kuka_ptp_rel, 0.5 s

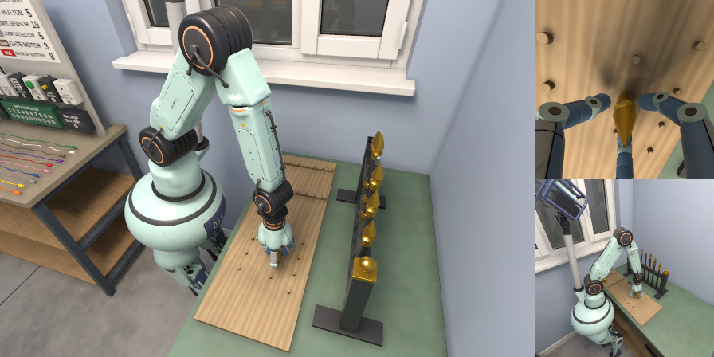R joints 16 28 134 6 13 -4, 320 -95 45, 0 0 -100, 95 -30 0, 36, tips 0 -26 146, 23 13 146, -23 13 147. Torso joints 304. Base. Camera 488 -555 787, -27 70 -67, 95 32 -5

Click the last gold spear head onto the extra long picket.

GRIP(23.8)
SET_thumb({thumb_x 0.0, thumb_y 6.6, thumb_z 0.0})
SET_index({index_x -6.0, index_y -3.0, index_z 0.2})
SET_middle({middle_x 7.2, middle_y -4.1, middle_z 0.0})
